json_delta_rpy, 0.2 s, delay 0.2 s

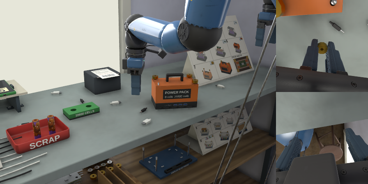R 351 -443 188, 0 0 -100, 0 -100 0, 94. L 476 149 67, 0 1 -100, -72 70 0, 19. Base. Camera -272 706 417, 75 -56 -36, -60 -80 0

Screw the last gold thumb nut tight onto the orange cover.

{"left": {"position": {"x": -11.5, "y": -12.5, "z": 24.6}, "rotation": {"roll": -0.1, "pitch": -0.1, "yaw": 22.9}, "grip": 0.12}}
